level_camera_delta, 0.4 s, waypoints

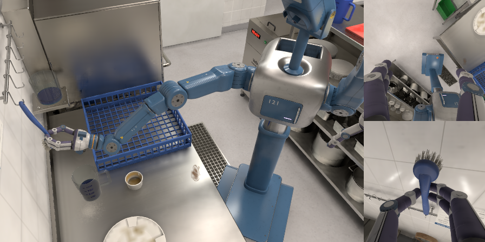R -505 827 768, -94 -32 -9, 7 6 -100, 10, tips 0 -14 145, 12 13 146, -12 13 146. L 475 599 499, 0 100 0, -92 0 40, 126, tips 0 75 145, 12 -74 147, -12 -74 147. Camera 1218, 0 70 72, 100 0 0

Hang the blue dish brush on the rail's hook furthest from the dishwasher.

R500501498499500500490t500519491i500487495m500483492 L500500500
